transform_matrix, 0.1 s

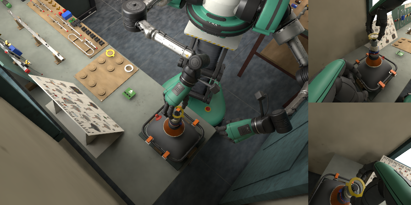R 556 12 319, 7 11 -99, 87 -50 0, 48, tips 15 15 125, 24 78 126, 6 78 125, -10 40 64, -21 39 58. L 512 197 265, -30 -37 -88, -78 62 1, 21, tips 15 -21 125, 15 -72 125, 6 -43 74, -10 -40 66, -21 -39 60. Base. Camera 932 95 1152, -40 -19 -90, -42 91 0
right matrix: 0.492 0.868 0.067 0.556 0.861 -0.496 0.108 0.012 0.127 0.005 -0.992 0.319; gripper: 0.048; thumb: 0.015 0.015 0.125; index: 0.024 0.078 0.126; middle: 0.006 0.078 0.125; ring: -0.010 0.040 0.064; little: -0.021 0.039 0.058
left matrix: -0.542 -0.784 -0.302 0.512 -0.691 0.620 -0.370 0.197 0.478 0.008 -0.878 0.265; gripper: 0.021; thumb: 0.015 -0.021 0.125; index: 0.015 -0.072 0.125; middle: 0.006 -0.043 0.074; ring: -0.010 -0.040 0.066; little: -0.021 -0.039 0.060
base: 0.000 0.000 0.000

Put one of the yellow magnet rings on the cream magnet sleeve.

right matrix: 0.483 0.872 0.072 0.556 0.865 -0.489 0.114 0.012 0.135 0.007 -0.991 0.313; gripper: 0.046; thumb: 0.015 0.016 0.124; index: 0.023 0.077 0.126; middle: 0.006 0.077 0.125
left matrix: -0.542 -0.784 -0.302 0.512 -0.691 0.620 -0.371 0.198 0.478 0.008 -0.878 0.265; little: -0.021 -0.039 0.059
